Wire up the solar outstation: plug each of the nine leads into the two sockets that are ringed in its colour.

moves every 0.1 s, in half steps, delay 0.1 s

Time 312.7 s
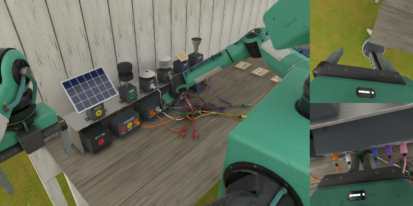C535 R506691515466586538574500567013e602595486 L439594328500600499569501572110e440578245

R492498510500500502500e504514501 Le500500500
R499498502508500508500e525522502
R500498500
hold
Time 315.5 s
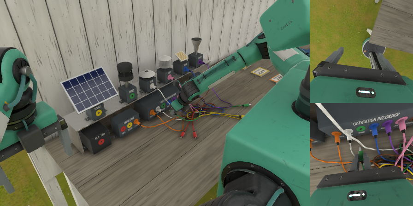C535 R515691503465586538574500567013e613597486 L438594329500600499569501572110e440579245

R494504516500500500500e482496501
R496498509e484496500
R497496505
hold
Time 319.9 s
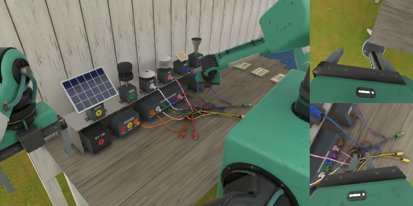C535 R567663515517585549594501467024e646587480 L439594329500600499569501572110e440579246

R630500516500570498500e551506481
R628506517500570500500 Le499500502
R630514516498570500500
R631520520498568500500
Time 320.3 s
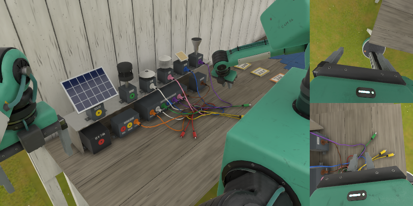C535 R598665519540586531561500421024e659591474 L439594329500600499569501572110e440579245

R625532522500564500500e539510476
R601556522500558500500
R570574523500550500500
R542580518500538500500
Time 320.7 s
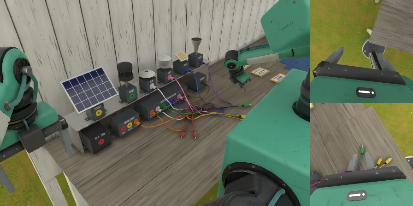C535 R616676524548587514528500404024e663593472 L439594329500600499569501572110e440579245

R528572513502528500500
R518556506502516500500
R513540501500508500500
R508520498
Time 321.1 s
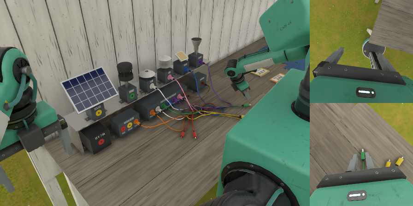C535 R620689526550586506514500401024e658595475 L439594329500600499569501572110e440579246

hold
hold
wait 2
R500498498
hold
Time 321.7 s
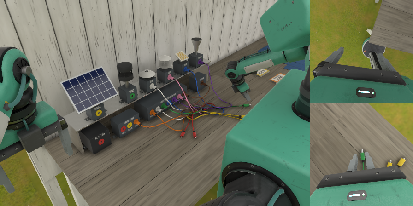C535 R620690526550586507514500401024e658595475 L439594329500600499569501572110e440579246

R500496498
R500496498
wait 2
R501522496500508500500
R501544496500516500500
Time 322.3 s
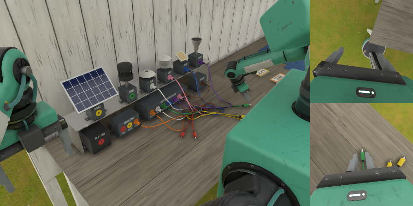C535 R620690526550586506513500401024e657596475 L439594329500600499569501572110e440579246

R501552496500512500500e474526511
R500544498e483528506
R501532496
R500518498
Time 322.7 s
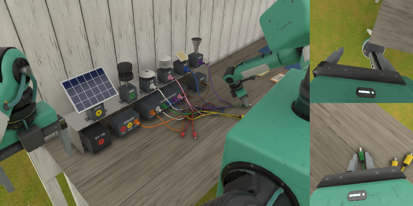C535 R620701526550586502506499400024e653600477 L439594329500600499569501572110e440578245

R501508498
hold
R501502498500500502475
hold
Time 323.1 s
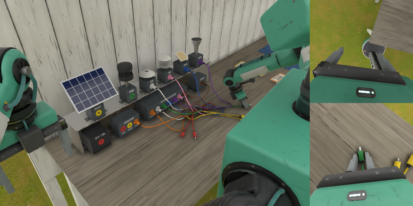C535 R620702526550586503506500400024e652601477 L439594329500600499569501572110e440578245

hold
hold
hold
hold
R499472496500498500500
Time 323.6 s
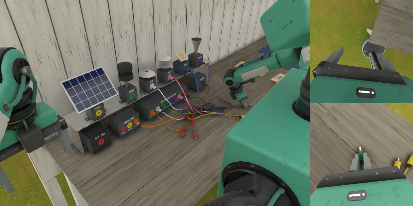C535 R620702526550587503506500400013e653601477 L439594329500600499569501572110e440578245

R495440497500494500500
R489410497500486500500
R480398493500476498500
R464390489500466498500
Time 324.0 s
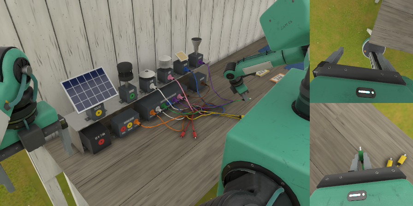C535 R617686525549587508517500401013e660597474 L439594329500600499569501572110e440578245

R447388485500458498500
R422406477500454498500e493480504 Le499500502
R399432468501450496500e466482519
R381452462501446498500e447484528
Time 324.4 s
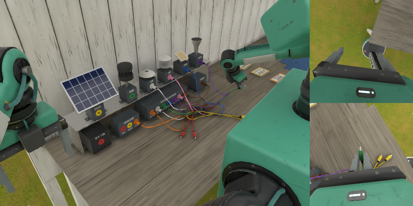C535 R602667521545586525548500412013e660593474 L439594329500600499569501572110e440579245

R376468459501444498500e440486530
R374478458500442500500e433484529
R374484458500440500500e429486528
R371488456502438500500e426488527
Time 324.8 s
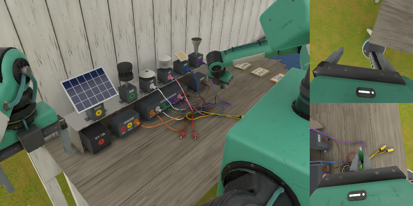C535 R575662512532585542580500440013e647590480 L439594329500600499569501572110e440579245

R371492456502438500500e420490525
R371496456502438500500e417490521
R369496455502438500500e420492518
R368496453500438502500e419494514
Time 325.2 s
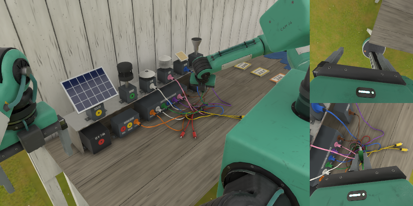C535 R547661504511584554598499481013e630588484 L439594329500600499569501572110e440579246

R370498453500440502500e418494511
R370500453502442501500e413496508
R372500452502444501500e414498503
R370498453500446502500e413496499
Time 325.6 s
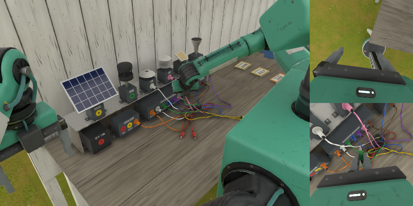C535 R519661494488583554597499524013e612587486 L439594329500600499569501572110e440579245

R372498450500448502500e417500497
R378500451500454502500e416502493
R385502453500458502500e417502488
R399502462500466502500e424504486
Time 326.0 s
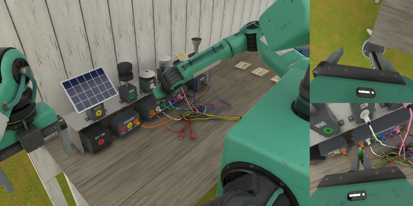C535 R492661484470583547583499555013e594587484 L439594329500600499569501572110e440579245

R414500472500474502500e434508486
R435494490500482502500e454506489
R456490505499490502500e469500491
R474490513499496502500
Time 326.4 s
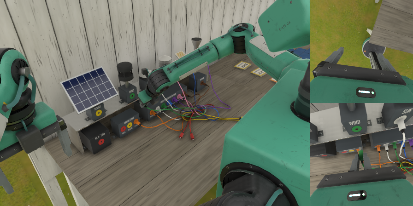C535 R477661481463582542574499567013e583587482 L438594329500600499569501572110e440579245

R487496514
R494498508
R497498505
hold
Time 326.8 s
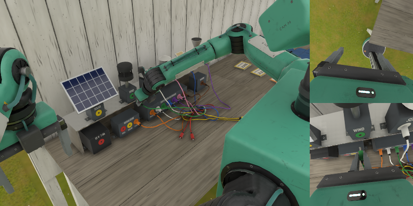C535 R475660483462582542574500567013e582587482 L438594329500600499569501572110e440579245

hold
hold
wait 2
R506498500
hold
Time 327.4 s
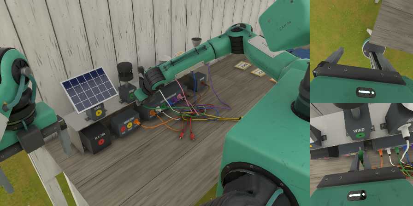C535 R475660483462582542574500567013e582587482 L438594329500600499569501572110e440579245

hold
hold
R494492516
R488486532498500500500
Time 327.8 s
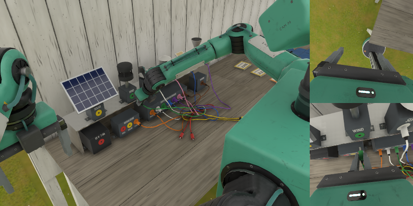C535 R475660485462582542574500567013e582587482 L439594329500600499569501572110e440579245

R486488533
R486494524
R487498516500500500500
R491498513
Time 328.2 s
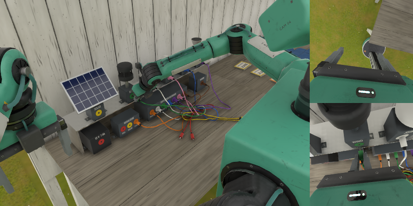C535 R471659490462583541574500567013e581588481 L438594329500600499569501572110e440579245

R489500515503500503500
R486500516505500505500
R488496519497500497500e480496493
R490496517489500490500
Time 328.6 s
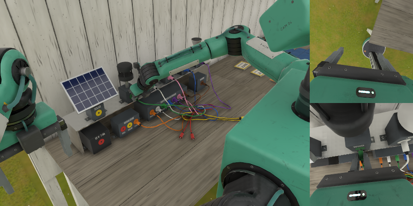C535 R469659492463583540574500568013e579588481 L439594328500600499569501572110e440579245

R488498519500502500500
R488502518514502513500
R491502515509500510500
R493500514500500502500
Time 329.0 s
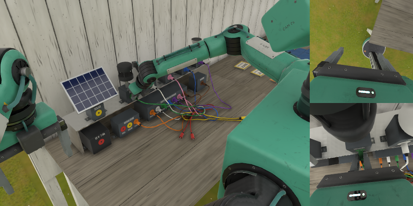C535 R468659493462583541574500567013e578588480 L439594328500600499569501572110e440578246

R500500506500500502500
R508500498506500507500
R507500496e507498502
R507500496505500503500e502494500
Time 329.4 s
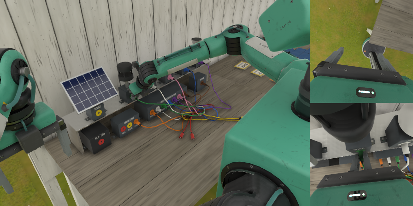C535 R468659493461582542574501567013e579587481 L438594329500600499569501572110e440579245

hold
hold
R507500496500500500511
hold
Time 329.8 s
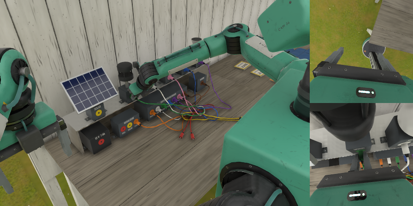C535 R468659493461581543574501567017e579587481 L438594329500600499569501572110e440579245

hold
hold
R504496499
R519480487500502500500
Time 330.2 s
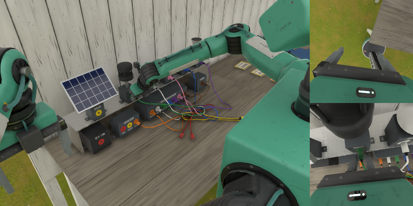C535 R469659493461581543574500567024e579587481 L439594329500600499569501572110e440579245

R543464475500506500500
R577470478500516500500
R605488490500530500503e559484514
R627500503500542498500
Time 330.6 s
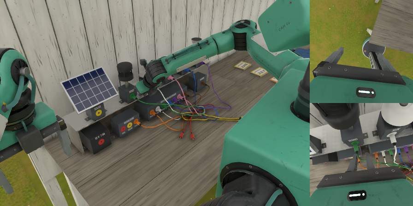C535 R483654489466581547581501558026e589583483 L439594329500600499569501572110e440579245

R636504509498550499500
R647506510498556499500e573502510
R647504510498560499500e570500507
R649502509498566499500e569504505
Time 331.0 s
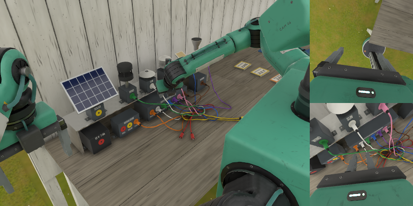C535 R512655490486582555597501523027e605583485 L439594329500600499569501572110e440579245

R650502507498568499500e573506502
R648502506498570499500e570506499
R648502506496572499500
R646502504496570499500
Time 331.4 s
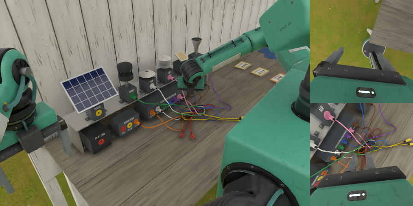C535 R542655492513584553597501474027e622584485 L439594329500600499569501572110e440579245

R647506504496572499500
R645508500498572499500
R645512500498572499500e593518476
R642518499498568500500e599514468
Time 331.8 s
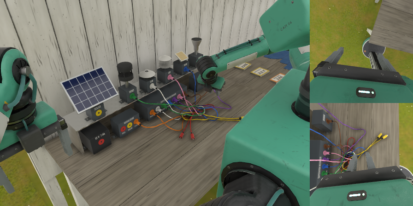C535 R572657492537585538571500430027e642589481 L439594329500600499569501572110e440579245

R638526498499566502500
R633540497498564500500
R623556497498560500500
R592576497499552502500
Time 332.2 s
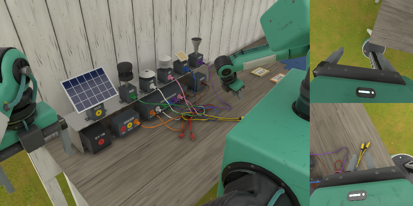C535 R600666492548586517533500406027e662593472 L439594329500600499569501572110e440579245

R563592496500544502500
R542588495500534500500
R530574496500526500500
R522558497500516502500
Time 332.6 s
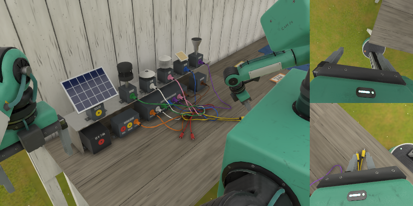C535 R610684491551586503506500400027e665597471 L439594329500600499569501572110e440579246

R516542496500508502500
R507522496
R501506498
hold
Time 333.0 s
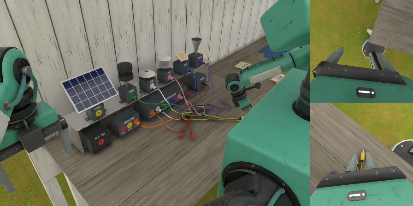C535 R612690491550587501502500400027e664598471 L439594329500600499569501572110e440579245

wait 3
R500498498
R498498499
hold
hold
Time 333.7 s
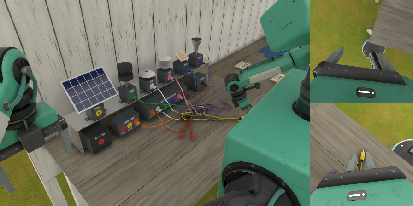C535 R612690491550587501503500400027e664598471 L439594329500600499569501572110e440579245

R501498498
R501502498500500500497
R503522495e484498510
R503542495
R501548496
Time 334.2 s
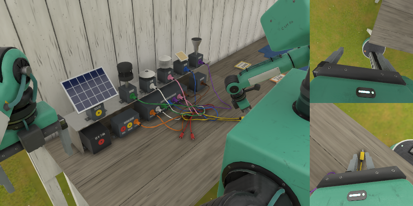C535 R612694491550587501502500400024e661598473 L439594329500600499569501572110e440578245

R501546496e482520509
R501532498
R501520498
hold
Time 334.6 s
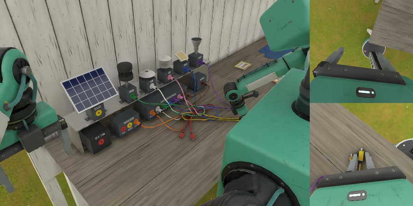C535 R612702490550587501503500400024e659601474 L439594329500600499569501572110e440579245

hold
R501502498500500500475
hold
hold
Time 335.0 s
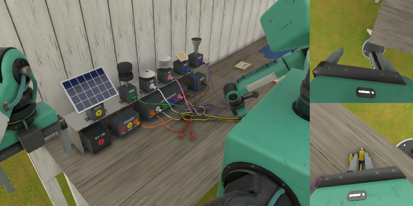C535 R612702490550586501503500400013e658601474 L439594329500600499569501572110e440578245

hold
hold
hold
R501472496498498500500
R500438492498494500500
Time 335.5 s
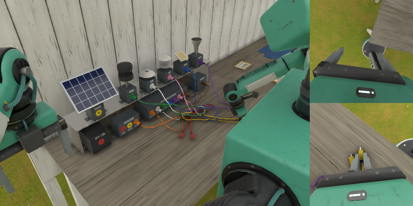C535 R612700490550586501503500400013e659600474 L439594329500600499569501572110e440579245

R497410480500484500500
R492398469500474500500
R468398456500464500500
R438408452500458498500
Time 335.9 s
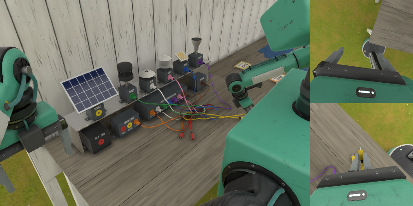C535 R609681484548587510521500402013e667597469 L439594329500600499569501572110e440579245

R406432454501452498500e434490542
R382456460501448498500e397488557
R369474465500446498500e375488559
R365484466498444500500e366492551
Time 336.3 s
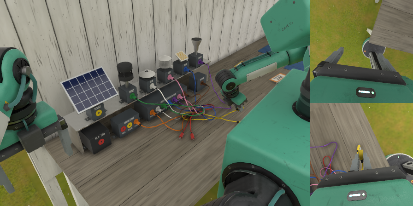C535 R585670476543586528555500416013e648595479 L438594329500600499569501572110e440579246

R366492468500442502500e364494541
R364494469500440502500e365496530
R365496471500438500500e371496520
R361500472500436500500e375496511
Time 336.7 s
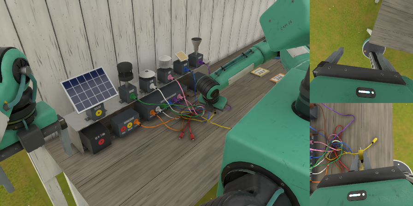C535 R556669470527586544585499447013e620594486 L439594329500600499569501572110e440579245

R361500472500438502500e381496502
R361498472500438502500e387492494
R363498471500438502500e398492489
R365498471500440502500e405490485
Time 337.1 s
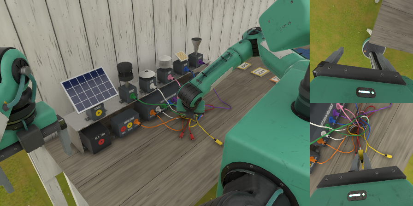C535 R526669464505585552600499490013e596592485 L438594329500600499569501572110e440579246

R362498469500440502500e410494480
R360500470500442502500e414496477 Le499498502
R363510473500444502500e421506475
R367518480499448502500e427510473
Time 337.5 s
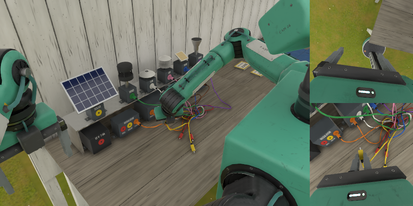C535 R493670457481585549593499537013e577591480 L438594329500600499569501572110e440579246

R392552499499452502500e448530480
R416574519499458502500e467540486
R442584533500464502500
R460578537500472502500
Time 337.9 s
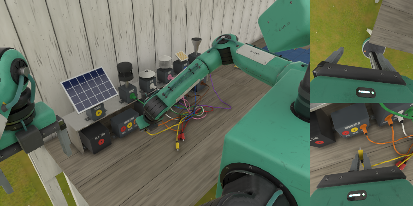C535 R476683459469585542580499560013e568598476 L438594329500600499569501572110e440579245

R472558536499482502500
R477538533499490502500
R484518525
R489504515e493500496
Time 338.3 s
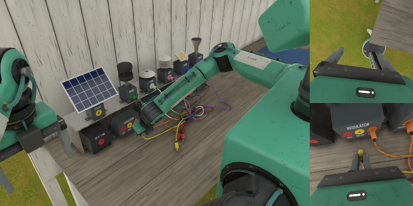C535 R471693466465585539574500567013e567604476 L438594329500600499569501572110e440579245

R494498510500500500500
R498498507
hold
hold
